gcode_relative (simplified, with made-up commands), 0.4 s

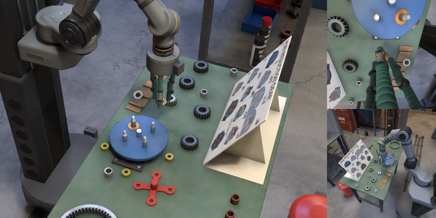R 497 -115 99, 0 0 -100, -75 -66 0, 36. Base. Camera 854 -1175 1135, -22 68 -70, 94 34 3

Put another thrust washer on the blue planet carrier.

G91 G1 X7.2 Y-77.2 Z5.1 A0.0 B0.0 C0.0 S31.5
